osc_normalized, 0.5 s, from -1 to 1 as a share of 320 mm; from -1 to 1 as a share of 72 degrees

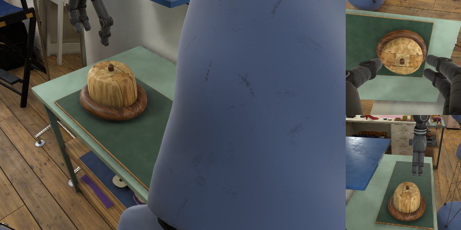R 655 331 307, 1 3 -100, 24 97 3, 84, tips 0 -54 177, 15 53 178, -15 52 178. Camera 127 -187 626, 68 30 -67, 46 -89 6

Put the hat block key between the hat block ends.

[-0.027, 0.008, 0.017, 0.000, 0.000, 0.000, -0.11, 0.000, 0.000, 0.000, 0.000, 0.000, 0.000, 0.000, 0.000, 0.000]
